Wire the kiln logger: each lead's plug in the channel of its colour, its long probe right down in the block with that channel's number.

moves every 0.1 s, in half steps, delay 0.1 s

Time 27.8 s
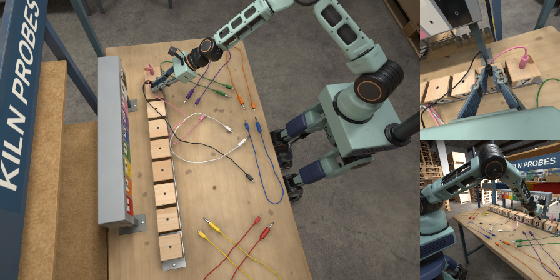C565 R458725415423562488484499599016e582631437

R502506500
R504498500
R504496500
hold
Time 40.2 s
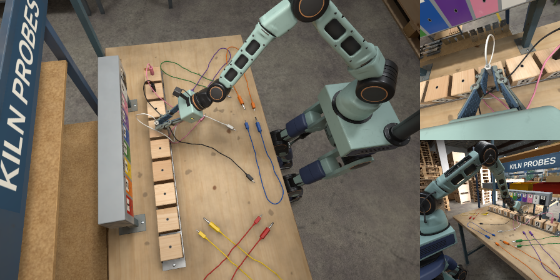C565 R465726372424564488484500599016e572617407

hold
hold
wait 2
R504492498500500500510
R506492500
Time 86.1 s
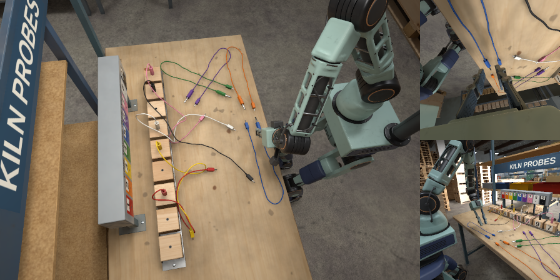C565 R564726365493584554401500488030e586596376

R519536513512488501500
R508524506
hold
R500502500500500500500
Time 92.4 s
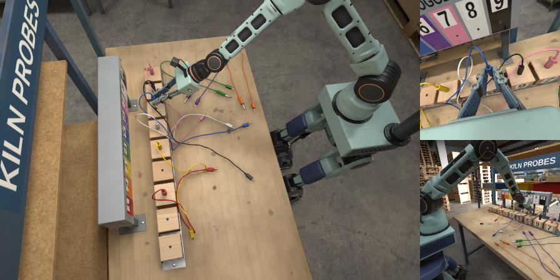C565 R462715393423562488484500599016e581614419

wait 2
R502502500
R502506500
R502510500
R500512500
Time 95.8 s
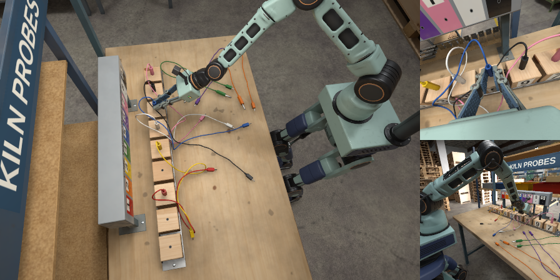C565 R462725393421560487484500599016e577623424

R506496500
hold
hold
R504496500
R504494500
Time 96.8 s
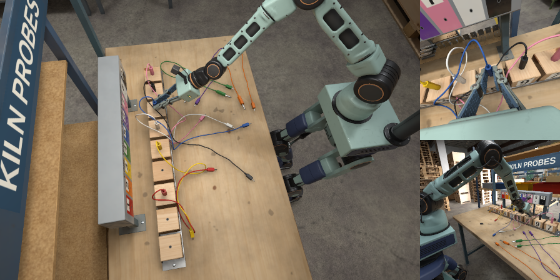C565 R462725393423562487484500599016e577620422

R502498500
R502500500
R500502500500500500510
R500502500500500500505
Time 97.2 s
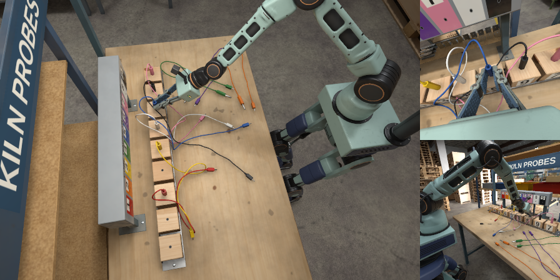C565 R462725393423562487484500599016e577621422

R500500500
hold
R500500500500500500503
R500504500
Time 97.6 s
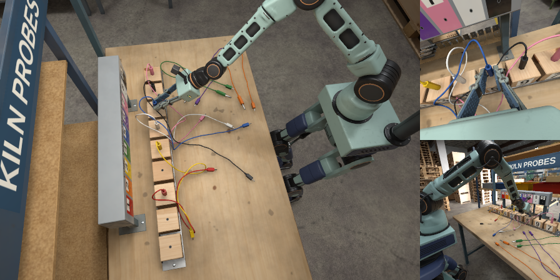C565 R462724393423562487484500599021e577621422

R500508498
R500512498
R498516500
R492512500
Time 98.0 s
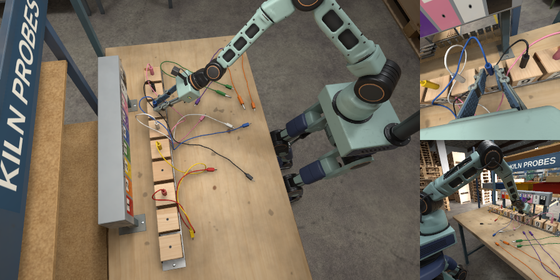C565 R462726393423562487484500599024e576622422

R486506499
R478508497
R472506495
R472502495
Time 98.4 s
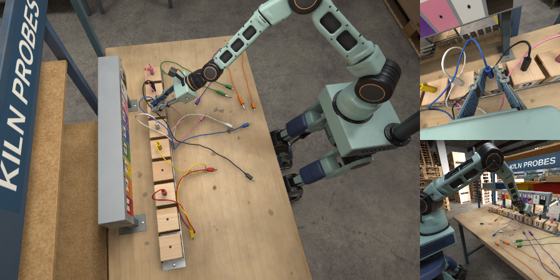C565 R459727393423562487484500599024e575624421

R474496495
R484480497
R494464498
R504456500
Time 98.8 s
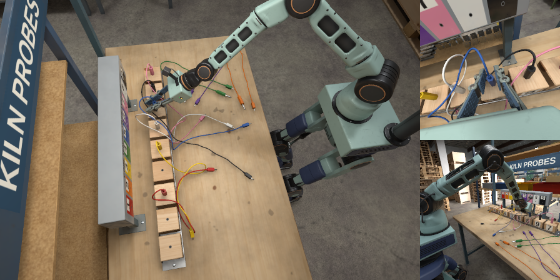C565 R454724392423562487484500599024e573624418

R514460501500500500504
R524464505
R534466507500500500506
R530472505
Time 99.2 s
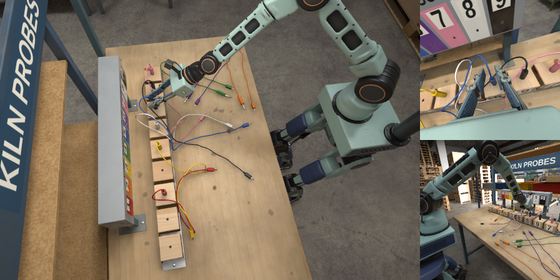C565 R458716393423562488484500599030e577617417

R522482501
R512494501
hold
hold
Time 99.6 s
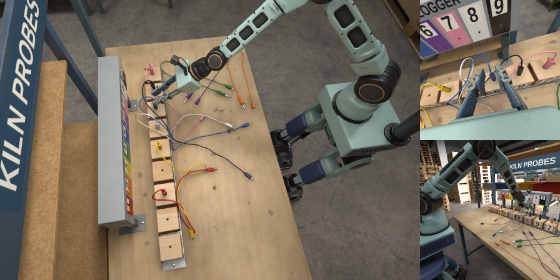C565 R462712393423562488484500599030e582612418

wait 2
R500506500500500500497
R498510500
R494510500500500498491
R494506500500500498485
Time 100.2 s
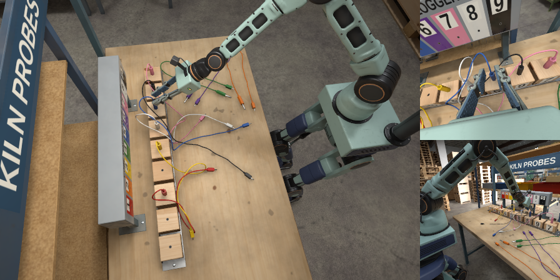C565 R462714393423562487484500599027e581613418

R494506498500500498500
R494508498502500496495
R496508498
R498506498500500500500
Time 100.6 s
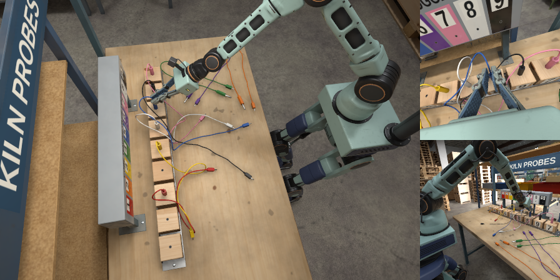C565 R461715393424564488484500599006e579613416

R500508502500500500497
R500510502
R500516500
R498526498
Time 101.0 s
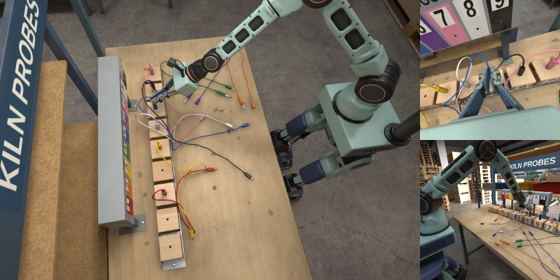C565 R460715393424564488484500599004e579614416

R498532498
R496538498
R496540498
R494542498
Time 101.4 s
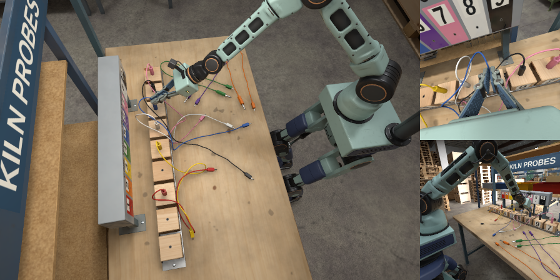C565 R460716393423563488484499599004e578616417

R496536498498500494500
R498530500498500494507
R500520500
R502512500500500494523
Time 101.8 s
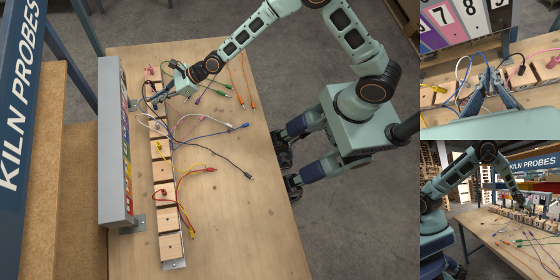C565 R460716393423562488484500599004e578616418

R502498500
R504492500500500498507
R506482502
R510482502
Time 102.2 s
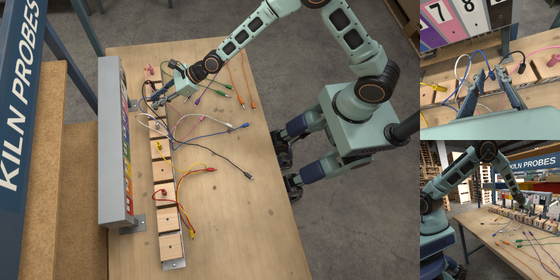C565 R461717393424564487484500599030e579614417

R508488500
hold
hold
hold
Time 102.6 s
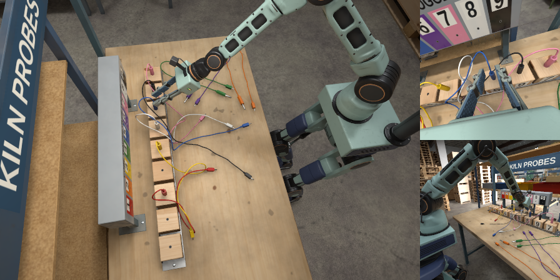C565 R463714393424564487484500599030e581612417

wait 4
R504498502
R514492503
R524482505
R540466506
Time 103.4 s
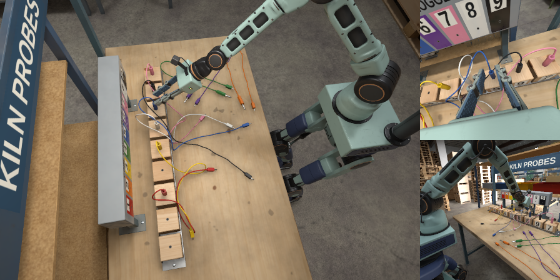C565 R465713394424564487484500599030e582611417

R556450510
R569436511500502498500
R573430513500504496500
R565438513502512490500
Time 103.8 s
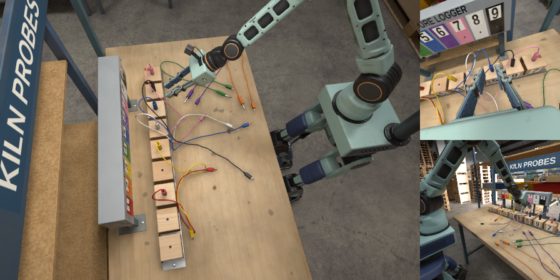C565 R477701396425565489485500599030e594601418

R555452518503522484500
R533470513501524482500
R515486511499524482500
R505496512499522484500
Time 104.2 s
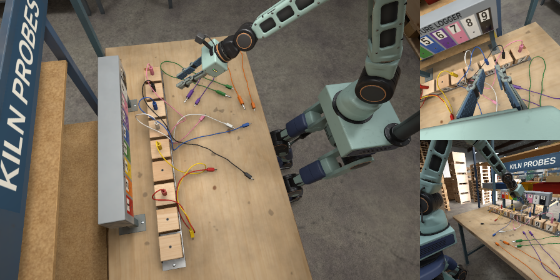C565 R487693399431572500500500600030e604588400

R504496510499522486500
R507496512499522484500
R505500516497534476500e477512433
R505506526493550466500
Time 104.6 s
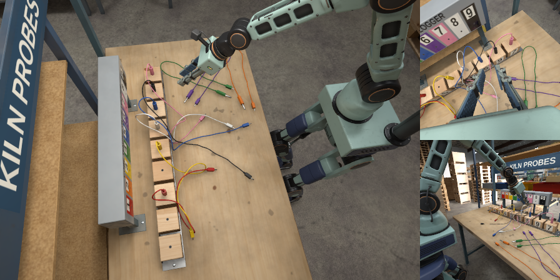C565 R489692401441580509517501599030e601586382

R508508536488560462500
R508508536482564461500
R508510536478564463500
R508512538472566465500
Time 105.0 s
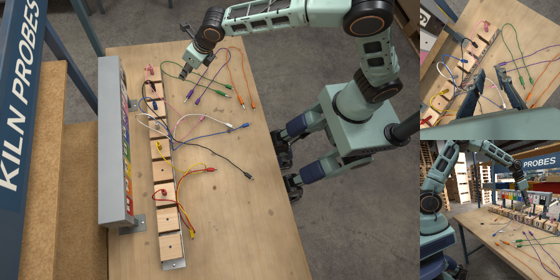C565 R490693408473594518558501582030e590594372

R512514538467564469500
R512514538465562475500
R512512538461562480500
R512512538459564484500
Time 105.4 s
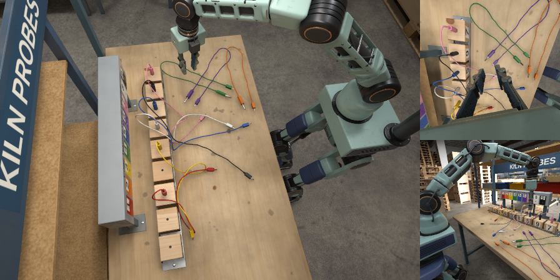C565 R492696416499600500589500545030e574609381

R514512541458564490500
R516512539456562494500
R518512539454562500500
R518514537456562506500
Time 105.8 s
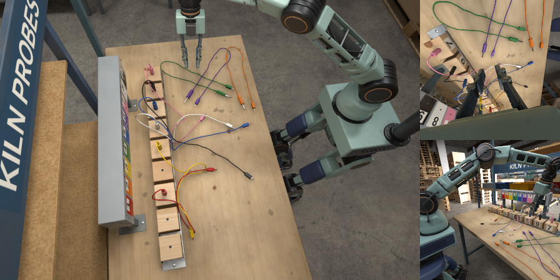C565 R494698424501596472600500504030e569619400

R518518535460560510500
R515526531464554512500
R511542524472542511500
R509562516482530509500
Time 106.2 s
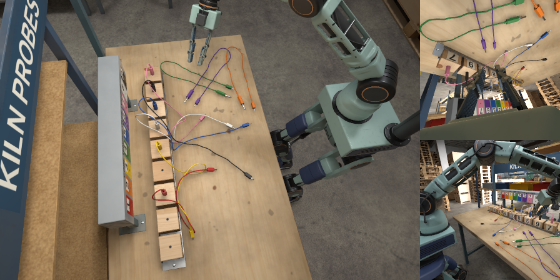C565 R498703432475581447590500457030e575616412

R504580508492516506500
R502594502498506502500
R502594500
R502586500
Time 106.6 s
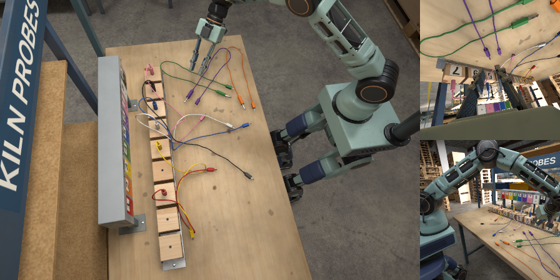C565 R499718434466576445585500447030e575620418

R500564500
R500544500e484528503
R500524500
hold
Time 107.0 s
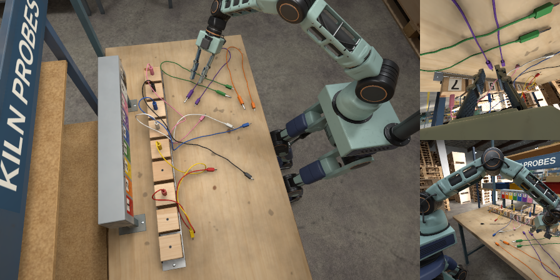C565 R499734434466577445585500447030e571628421

hold
hold
hold
R491508488500498500500
R481518477500496500500
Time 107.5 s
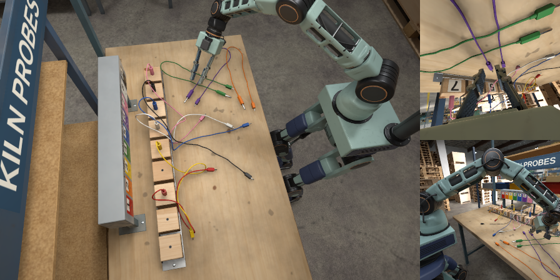C565 R499734434466577446585500447030e571629420

R472528465500492500500
R470534459500492500500
R479538467
R489534482
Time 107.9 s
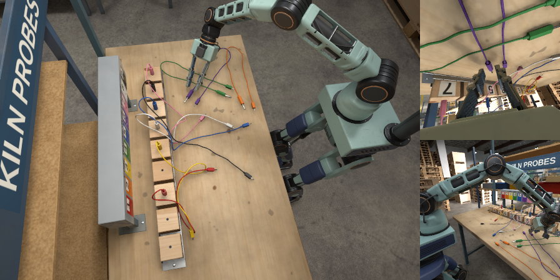C565 R494740427469577444587500451030e567634418

R496526494
R498514498
R500508500
hold
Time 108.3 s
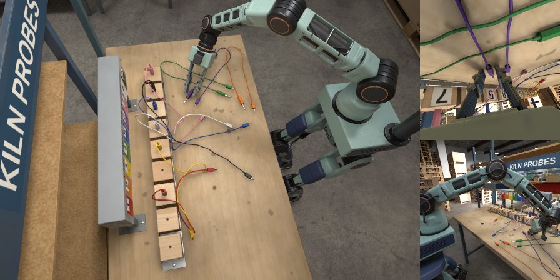C565 R492745425469577444588500452030e566638418

hold
R500508498500498500490
R500508498500498500490
R500508500500500498490
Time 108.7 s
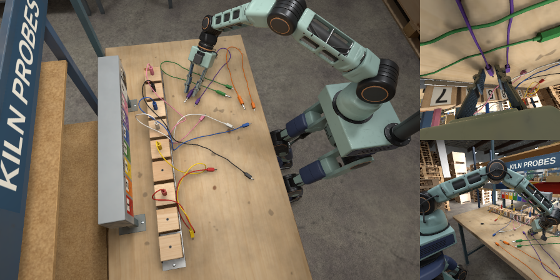C565 R493745424469576443588500452026e566638418

R500506500500502498479
hold
R502506500500500500500
hold
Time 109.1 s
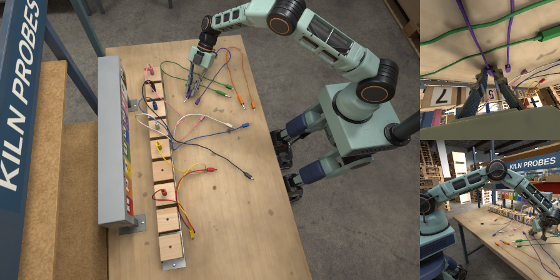C565 R492745424469576443588500452016e566638418

hold
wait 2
R502492500
R502474500
R502444500
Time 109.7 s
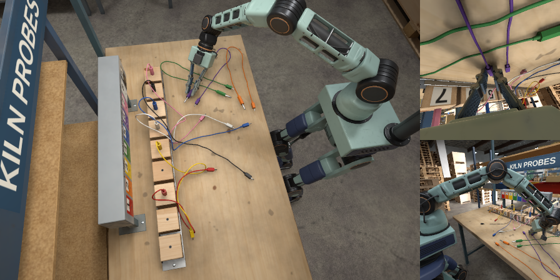C565 R492745424469576443588500452016e566638418

R502420502
R500402500
R500390498500498498500
R500388498502496498500
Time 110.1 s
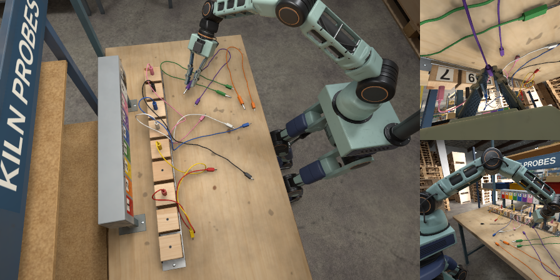C565 R492726425469576444588500452016e569627416

R498390494504494498500
R497402478508484496500
R494414460516472491500
R493432438528458489500
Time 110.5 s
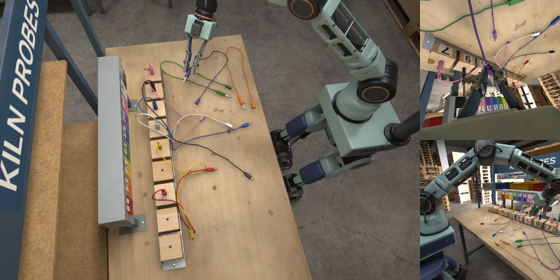C565 R492703421476580445592500460016e574616410

R493442420538446490500
R492448410542440494500
R492452408544436498500
R494454406544436502500e504482396
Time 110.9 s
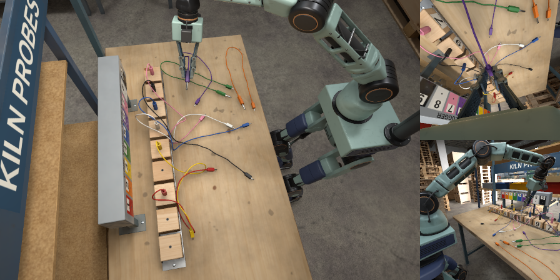C565 R491691406497592462600501494016e571614395

R496452404544436508500
R498458402545436514500
R500466404543436520500
R500480404539436524500
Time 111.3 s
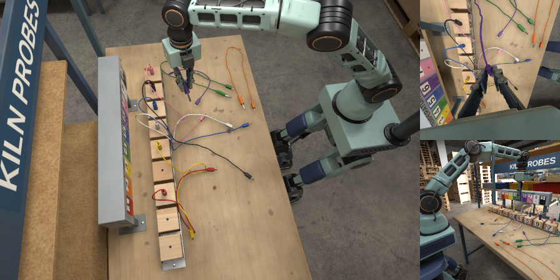C565 R490682386502600495591500541016e575607373

R500496406533436529500
R500514406529436533500
R502526404528436535500
R502532406522438539500
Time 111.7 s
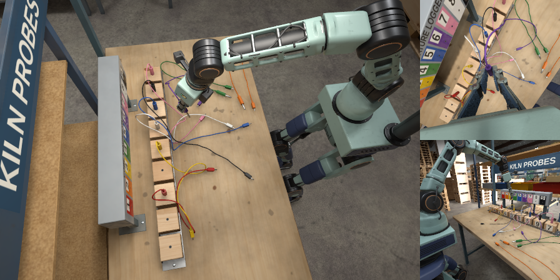C565 R490681362472594518556500583016e592595357

R502534408516438541500
R500532410512436544500
R494532412506440542500
R477534421502448536500
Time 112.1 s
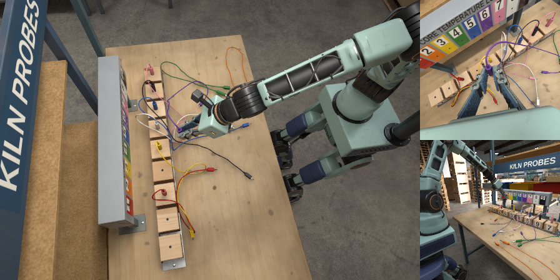C565 R491689342437578507511500599016e607589351

R455534438499460528500
R436540457497474518500
R429548473496488510500
R437560487498496504500
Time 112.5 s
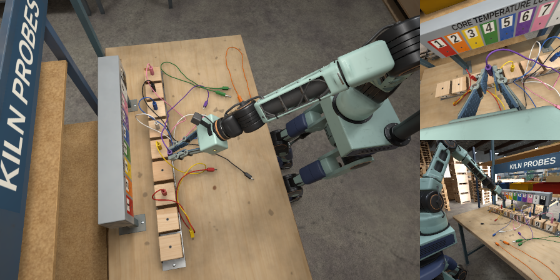C565 R481697330425565489485500599016e602594345

R456566496
R476562501
R488556505
R496540504
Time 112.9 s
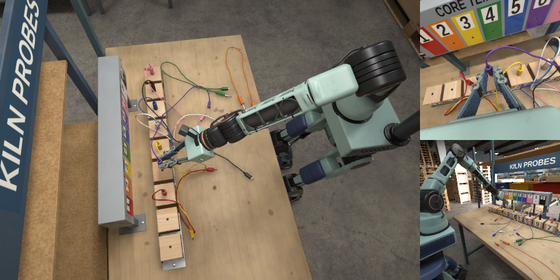C565 R473710328425564488484500599016e591605340

R498524504
R500512502
hold
hold
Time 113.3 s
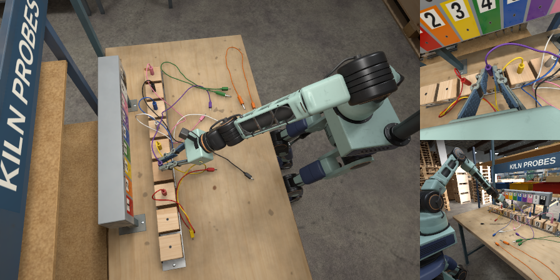C565 R473715328424564488484500599016e588609337

hold
hold
hold
R500504500
